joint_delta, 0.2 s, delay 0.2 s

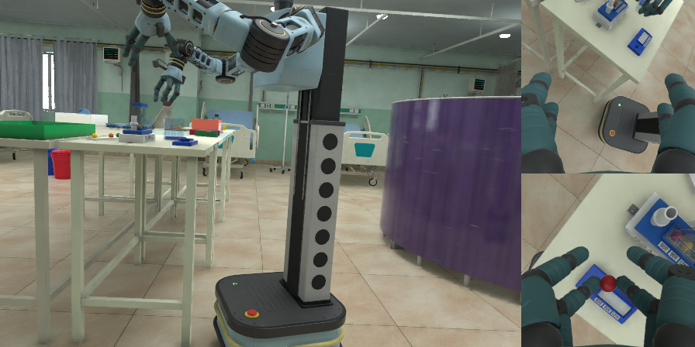R joints 30 76 -28 132 -105 82 -66, 422 -260 950, 31 15 -94, 42 -91 -1, 38, tips 19 -27 131, 19 27 131, -19 16 131, -19 -16 131. L joints 53 47 -32 100 -73 88 -110, 480 131 1065, -1 -77 -64, -90 -27 33, 112, tips 19 66 131, 19 -66 131, -19 -66 131, -19 66 131. Torso joints 673. Base. Camera 510 1274 896, -30 -94 -14, -95 30 6

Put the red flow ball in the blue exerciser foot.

R420635503539561360391501t500500500i500500501m500493498r500507498 L500500500501500500500500 B500500500
